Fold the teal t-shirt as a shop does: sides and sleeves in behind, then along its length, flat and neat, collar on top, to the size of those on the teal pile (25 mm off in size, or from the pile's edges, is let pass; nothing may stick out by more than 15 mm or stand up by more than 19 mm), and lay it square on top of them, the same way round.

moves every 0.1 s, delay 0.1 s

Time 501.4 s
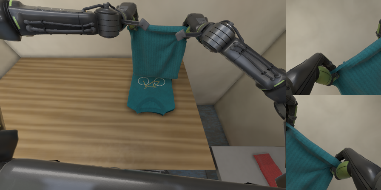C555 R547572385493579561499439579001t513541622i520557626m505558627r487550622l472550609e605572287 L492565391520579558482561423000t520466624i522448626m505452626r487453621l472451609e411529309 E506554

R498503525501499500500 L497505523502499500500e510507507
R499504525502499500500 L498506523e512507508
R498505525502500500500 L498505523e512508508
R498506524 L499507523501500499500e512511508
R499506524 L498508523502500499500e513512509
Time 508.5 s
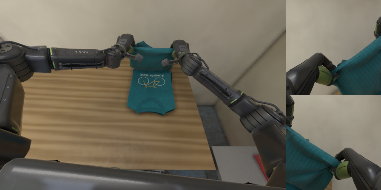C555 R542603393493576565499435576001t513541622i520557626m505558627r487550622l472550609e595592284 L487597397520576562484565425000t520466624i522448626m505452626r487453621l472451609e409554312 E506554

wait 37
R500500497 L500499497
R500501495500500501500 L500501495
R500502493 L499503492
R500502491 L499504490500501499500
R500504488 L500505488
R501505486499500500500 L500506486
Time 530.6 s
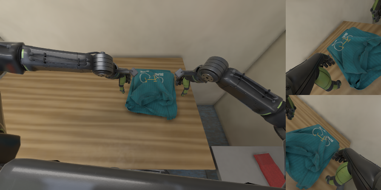C555 R548619344495599490490509599064t515508625i521587626m504588625r488589622l472590609e610585275 L478619349503599490474491404064t515491624i521413625m504412625r487412621l472409609e401546307 E506554

R498500525 L509499524t500503500
R498500526502501500500 L509499525502499499500
R497500527 L509501526
R497501527e486496515 L508501526502500500500
R497501527502500500500 L508501526
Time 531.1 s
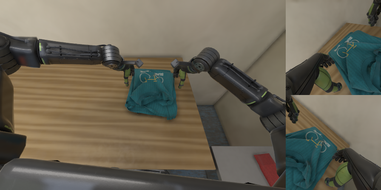C555 R547620358495600492491508599067t515506624i521588626m504588626r488589622l472590609e603584283 L483620363503600492474493404067t515494624i521412625m504412625r487412621l472409609e409546312 E506554

R498501526 L508501527
R498503524501499500500 L508502526501500499500
R497503525 L508502525502501499500
R497504524502499500500 L508504525e520506508
R497505524502499501500 L508505526501501499500e522507508
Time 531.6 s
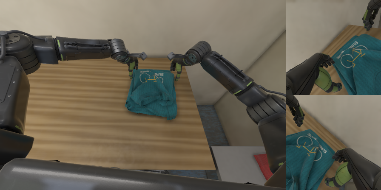C555 R546622373495600494489506599067t515506624i521588626m504588626r488589622l472590609e595583290 L488622378504600494473495404067t515494624i521412625m504412625r487412621l472409609e419550316 E506554

R498506523501499501500 L507506524501501499500
R498507520501499501500 L506507521501501499500
R498504517 L505504518501501499500
R498504513 L504504514
R498502508501500500500 L503503510
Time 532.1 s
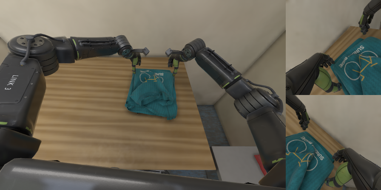C555 R545626384494600494488505599067t515506624i521588626m504588626r488589622l472590609e587582295 L491625390505600494472496404067t515494624i521412625m504412625r487412621l472409609e428554319 E506554

R499501505 L502502506501500500500
L501500502
hold
R500499499
hold
hold
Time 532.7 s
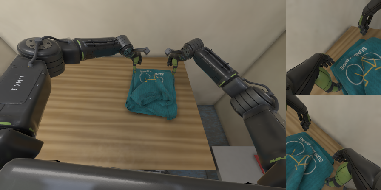C555 R545626386494600495488504599067t515506624i521588626m504588626r488589622l472590609e586582296 L492626392505600495471496404067t515494624i521412625m504412625r487412621l472409609e430555319 E506554

hold
R500499499t500512500i500489500m500488500r500489500l500488501 L501499500t500488500i500512500m500512500r500512500l501512501
R500500501 L501499502
R499500503t500501500i500501500m500500499r500495500l500496500 L502500503499501500500t500496500i500502500m500501500r500505500l500505500
R499500504499501500500t501512498i500495499m500497499r500496500l500498499 L503501504t501483497i500508499m500503499r500503500l500502500
R500501504t500503500i500496500m500497500 L504502506499500500500t500497500i500503500m500502500
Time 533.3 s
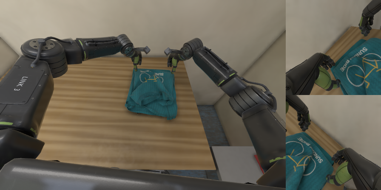C555 R545627387494600494489505599050t515516624i521581626m504581625r488579622l473580609e584582297 L493627394505600494471496404046t515482624i521422625m504420625r487422622l473420610e432557320 E506554

R500502505499501501500t501513498i500491499m500494499 L504502507499500499500t501482496i500512498m501508499l500502500
R500503507499502501500t500497500i500499500m500498500 L504503508499500499500t500506501i500498501m500502501
R499504507498502500500 L504504508499500500500i500496501
R499506506498502500500t499494501 L504506507498501500500
R500507504499502500500 L503507505498501500500
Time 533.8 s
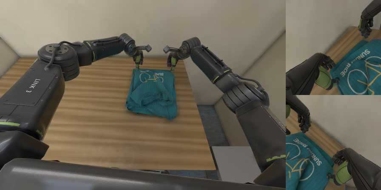C555 R545630391492599491491508599042t515518624i521575625m504576625r488576622l473578609e578580299 L495629399506599491470493405042t515481624i521425626m504424625r487424622l473422610e441562320 E506554

R500508501499501500500 L501508501
R500509499 L500508499
R500510498500501500500 L500509498500500500500
R500510498 L500510498
R500512498 L500511498
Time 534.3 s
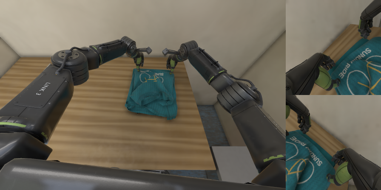C555 R545635392492599490493509599043t515518624i521575625m504576625r488576622l473578609e575581300 L496634400506599489470491405043t515482624i521424626m504424625r487424622l473422610e445565320 E506554

R500513498 L499512498
R499511498 L500511498
R499510498 L500510497
R500509498 L499509497
R500507498 L499506497
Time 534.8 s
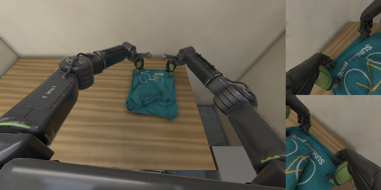C555 R545642392492599490493509599043t515518624i521575625m504576625r488576622l473578609e573584299 L495642400506599489470491405043t515482624i521424626m504424625r487424622l473422610e448570318 E506554

R500505498 L500504497
R499503498 L500504497
hold
Lt499500500
hold
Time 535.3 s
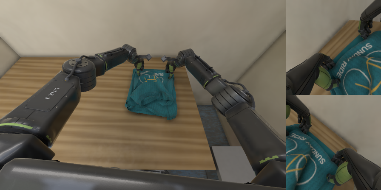C555 R545644392492599490493509599043t515518624i521575625m504576625r488576622l473578609e572585299 L496644400506599489470492405043t515482624i521425625m504424625r487424622l473422610e449572318 E506554

Li500501499
hold
R500500498 Lm501500499
Rt500501500
Lt500501500
hold
Li500500501m499500501
hold
R500500499t501500500
hold
hold
L499499498t499501501
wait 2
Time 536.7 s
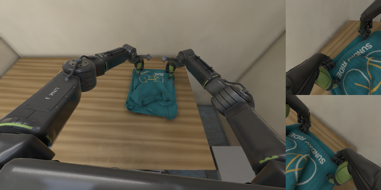C555 R545644392492599490493509599043t515518624i521576625m504576625r488576622l473578609e572585300 L496644400506599489470492405043t515482625i521424626m504424625r487424622l473422610e449572318 E506554

Rt500501500
R499500498
Lt499501499i500500499
hold
hold
Lt500501500
hold
Rt499501501i500501501 Li500500501
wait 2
Rt500501500
Rt500508499i500492499m500496500r500494500l500494500 L499499498499500500500t500496501i500506500m500505500r500505500l500503500
R500500498498499500500 L499499498496500501500
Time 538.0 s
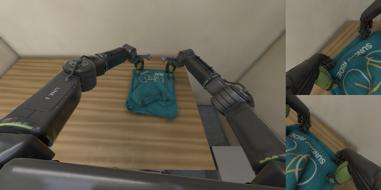C555 R545644392492599490493509599043t515518625i521577626m504576625r488576622l473578609e572585300 L496644400506599489470491405043t515482624i521424626m504424625r487424622l473422610e449572318 E506554

R500500499497499500500i500492499m500495500r500494500l500494500 L500499498494501502500t500495500i500507500m500506500r500505500l500503500
R500499499498500500500t500501500i500494500m500496501r500494500l500495500 L500500497t500494500i500507500m500506500r500505500l500504500
Ri500495500m500496500r500494500l500495500 L500500495498500500500t499494500i500507500m500506500r500505500l500504500
R499499498i500495500m500495500r500494500l500495500 Lt500494499i500508499m500506499r500505500l500504500
R499500498i500494500m500494500r500494500l500495500 Lt500492499i500508499m500506499r500505500l500504500
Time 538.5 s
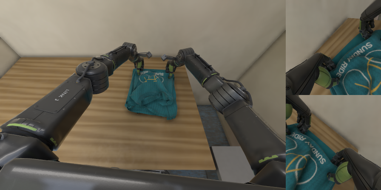C555 R545644392492599487493513599031t515521625i521566626m504568625r488565622l472568609e569583301 L495644400504598482470484406028t515476625i521434626m504433626r487433622l472428610e460573316 E506554

Ri500494500m500495500r500494500l500495500 Li500508499m500506499r500505500l500505500
Ri500493500m500494500r500494499l500495500 Lm500505500r500505500l500505500
Ri500492499m500494499r500494499l500496500 Lt500494500i500507500m500504501r500505500l500506500
Ri500491499m500494499r500494500l500495500 L499498497i500507499m500505500r500505500l500506500
Ri500492499m500494499r500495500l500495500 Lt500498499i500509499m500506500r500505500l500506500
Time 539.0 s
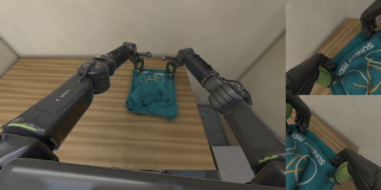C555 R545644392492599487493512599024t515520625i521559626m504560625r488556621l472560609e569583301 L495644400504598482470484406018t515473625i522440627m504440626r487441622l472436610e461573316 E506554

Ri500492499m500495500r500495500l500495500 Li499504499m500506500r500506500l500506500
Ri500492498m500496500r500495500l500495500 Lm500506499r500506500l500506500
Ri499493498m500496500r500495500l500495500 Lm500507499r500506500l500506500
Rm500495500r500496500l501495500 Li500502499m501507499r500506499l501506500
Rm500495500l501496500 Lm501507499r500505499l501506499
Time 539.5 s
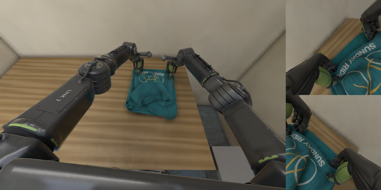C555 R545644392492599487493513599018t515519625i522551626m504553625r488549622l472553609e569583301 L496643400504598482470484406015t515474625i521443626m503446626r487448622l472445610e462573316 E506554

Ri500496499m500495500 Lt500487498i500507498m501504498
Rt501517498i500496499m500498499 Lt502470491i499516494m501507495
Rt502534491i498486494m500494496 Lt504457480i498523489m501512492
Rt505547480i497478489m501489493 Lt505455477i498524488m501514492
Rt505544477i499475486m501487493 L499499497
